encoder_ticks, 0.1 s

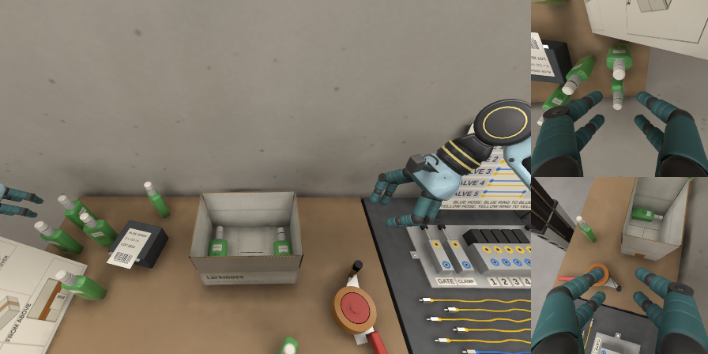R joints 29 61 -17 111 100 -102 23, 402 -249 347, -13 48 -86, 97 26 0, 40, tips 19 -28 131, 19 28 131, -19 28 131, -19 -28 131. L joints 50 77 -58 56 -82 62 56, 487 633 235, 33 -4 -94, 11 99 0, 44, tips 18 30 131, 19 -30 131, -19 -29 131, -19 30 131. Torso joints 919. Base. Head 0 49. Camera 135 1 756, 66 0 -75, 0 -100 0
2377,2738,1849,3309,3183,888,2305,40,19,-28,131,19,28,131,-19,28,131,-19,-28,131,2613,2922,1391,2683,1115,2756,2691,44,18,30,131,19,-30,131,-19,-29,131,-19,30,131,919,0,0,2048,2048,2602

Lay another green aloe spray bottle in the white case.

2381,2735,1845,3305,3181,887,2305,40,19,-28,131,19,28,131,-19,28,131,-19,-28,131,2599,2885,1386,2636,1119,2731,2667,44,18,30,131,19,-30,131,-19,-29,130,-19,30,131,919,0,0,2048,2047,2602
